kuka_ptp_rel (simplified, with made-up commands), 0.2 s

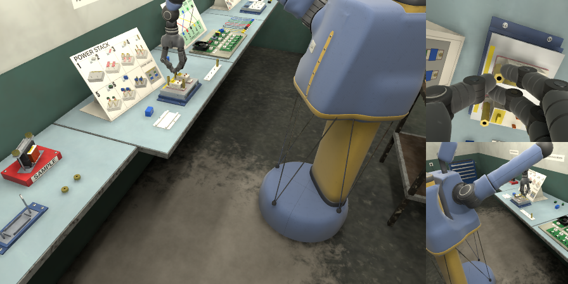R joints 121 33 -122 102 -71 22 -11, 778 -198 928, -1 0 -100, -97 23 1, 0, tips 0 -12 175, 15 13 178, -15 -1 174. Torso joints 561. Base. Camera 751 1184 1579, -10 -77 -63, -99 11 3

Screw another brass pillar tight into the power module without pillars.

PTP_REL {A1 -1.46, A2 0.86, A3 2.05, A4 -0.57, A5 -1.51, A6 -0.64, A7 21.17}
SET_torso({t1 1.0})
